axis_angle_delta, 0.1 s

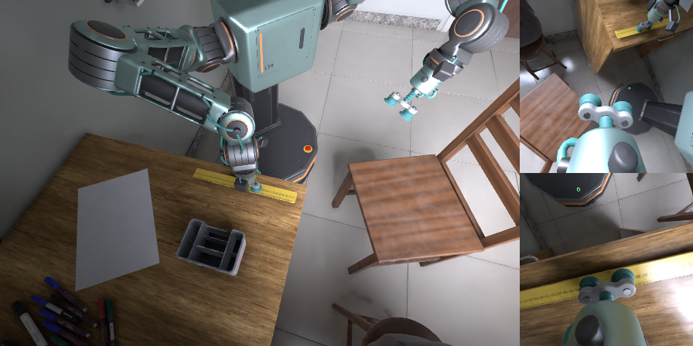R 449 -308 4, 0 0 -100, 71 71 0, 0. L 536 64 200, -4 -47 -88, -98 -15 13, 40. Camera 760 -402 663, -44 19 -88, 47 88 -5

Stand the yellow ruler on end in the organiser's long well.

right position: 0.3 -0.4 3.7; rotation: 0.06 -0.82 -0.57 3.5
left position: 0.0 0.0 0.0
